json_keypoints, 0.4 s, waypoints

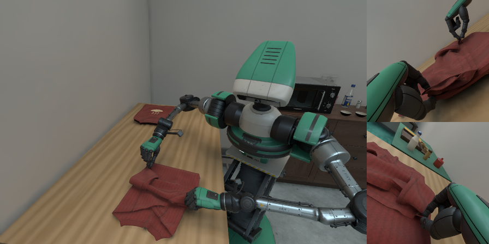R 457 -330 853, 33 9 -94, 91 23 34, 0, tips 16 40 123, 17 54 124, 6 45 63, -10 43 56, -22 41 51. L 492 -58 830, 26 -53 -81, -37 72 -58, 0, tips 16 -36 122, 16 -59 123, 6 -43 69, -9 -40 61, -21 -40 55. Base. Camera 939 264 1434, -70 -58 -42, -66 75 4
{"right": {"points": [417.4, -341.0, 966.1, 447.5, -332.0, 849.9, 465.8, -327.4, 856.7], "thumb": [15.5, 39.7, 122.6], "index": [16.5, 54.1, 123.9], "middle": [6.5, 44.9, 62.6], "ring": [-10.4, 42.8, 56.0], "little": [-21.7, 41.4, 51.3]}, "left": {"points": [461.6, 5.2, 927.8, 488.7, -50.6, 824.5, 496.1, -65.0, 836.2], "thumb": [16.1, -36.3, 122.0], "index": [16.4, -58.9, 122.6], "middle": [6.4, -43.2, 69.0], "ring": [-9.5, -40.1, 61.4], "little": [-20.7, -39.9, 55.2]}, "base": [0.0, 0.0, 0.000]}

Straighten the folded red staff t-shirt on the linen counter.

{"right": {"points": [418.1, -340.8, 966.4, 447.5, -332.0, 850.0, 465.7, -327.4, 856.7], "thumb": [16.0, 45.8, 120.5], "index": [17.0, 48.9, 121.6], "middle": [6.4, 44.8, 63.2], "ring": [-10.2, 42.5, 56.0], "little": [-21.3, 41.5, 51.3]}, "left": {"points": [461.0, 10.6, 929.4, 486.6, -45.3, 825.9, 494.0, -59.8, 837.5], "thumb": [16.1, -40.6, 121.2], "index": [16.9, -54.5, 122.1], "middle": [6.5, -43.2, 64.3], "ring": [-9.4, -41.1, 57.0], "little": [-20.7, -39.9, 53.2]}, "base": [0.2, 0.1, 0.000]}
